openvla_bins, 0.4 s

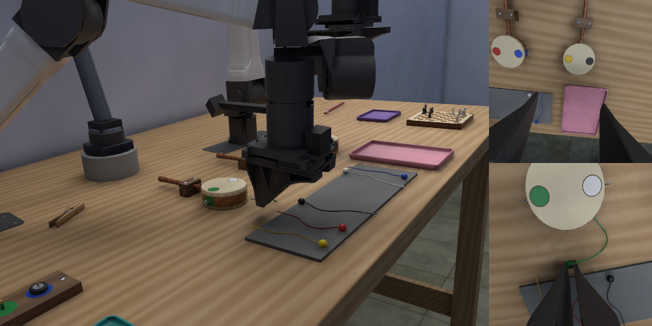R 25 47 618, 4 92 39, 59 -34 73, 8. L 151 -178 833, 4 96 28, 69 -23 69, 75. Camera 256, -6 -95 -30

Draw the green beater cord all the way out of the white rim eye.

123 135 131 128 128 134 79 128 128 128 128 128 128 255
